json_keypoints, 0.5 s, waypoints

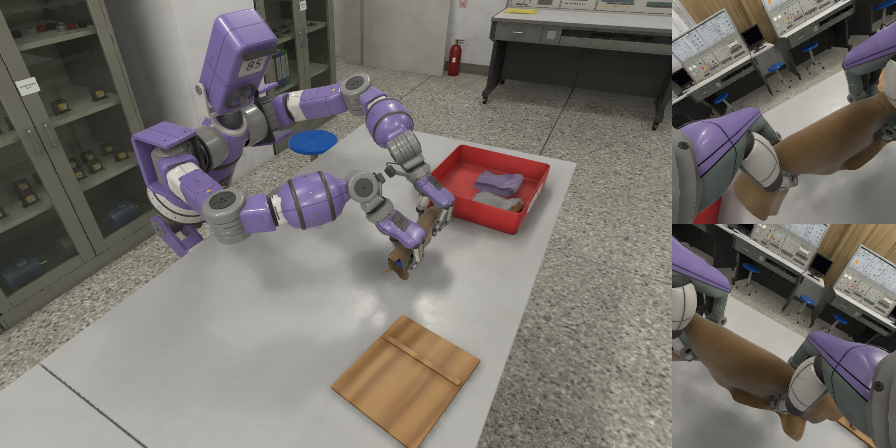R 718 -69 876, 4 14 -99, 100 0 4, 13, tips 14 21 125, 20 52 126, 4 46 125, -12 54 121. L 723 63 875, 3 -14 -99, -100 0 -3, 14, tips 14 -20 125, 22 -52 126, 4 -47 126, -12 -47 121. Base. Camera 1002 -810 1543, -45 68 -59, 85 53 -4
{"right": {"points": [713.4, -85.3, 994.9, 701.4, -68.9, 875.5, 734.1, -68.8, 876.7], "thumb": [13.8, 21.1, 124.5], "index": [19.6, 51.7, 126.0], "middle": [4.1, 45.9, 125.2], "ring": [-12.4, 54.2, 120.8]}, "left": {"points": [718.9, 79.8, 993.8, 705.5, 62.8, 874.6, 739.9, 62.9, 875.7], "thumb": [13.7, -20.1, 124.9], "index": [21.7, -52.4, 126.3], "middle": [4.1, -46.7, 125.7], "ring": [-12.4, -47.1, 121.4]}, "base": [0.0, 0.0, 0.000]}

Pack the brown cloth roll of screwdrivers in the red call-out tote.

{"right": {"points": [713.3, -85.0, 995.3, 707.6, -68.8, 876.2, 727.5, -68.7, 876.9], "thumb": [16.5, 43.7, 119.6], "index": [19.6, 37.0, 120.4], "middle": [4.6, 41.8, 123.0], "ring": [-12.4, 54.0, 120.8]}, "left": {"points": [718.7, 79.9, 994.0, 712.4, 63.0, 874.9, 732.6, 63.0, 875.6], "thumb": [15.6, -34.6, 122.9], "index": [20.1, -41.9, 123.1], "middle": [4.1, -44.6, 124.5], "ring": [-12.3, -47.2, 121.1]}, "base": [0.0, -0.1, 0.000]}
